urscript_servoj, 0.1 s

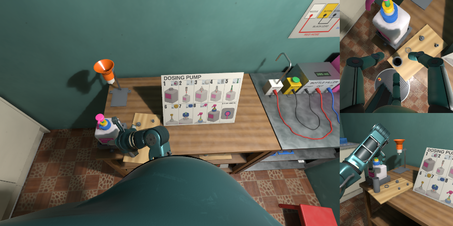R joints -20 -7 130 57 -91 100, 334 238 191, 28 41 -87, 38 -88 -30, 63, tips 0 -40 152, 34 20 153, -35 20 152. Torso joints 728. Base. Head 8 58. Camera 98 10 848, 52 7 -85, 14 -99 0
servoj([-0.3540, -0.1254, 2.2621, 0.9917, -1.5937, 1.7381])
rq_move(145)
set_thumb([0.000, -0.040, 0.152])
set_index([0.034, 0.020, 0.153])
set_middle([-0.035, 0.020, 0.152])
set_torso([0.728])
set_base([0.000, 0.000, 0.0000])
set_head([0.1412, 1.0135])

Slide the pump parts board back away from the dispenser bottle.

servoj([-0.3498, -0.1261, 2.2639, 0.9938, -1.5964, 1.7365])
set_index([0.035, 0.020, 0.153])
set_torso([0.703])
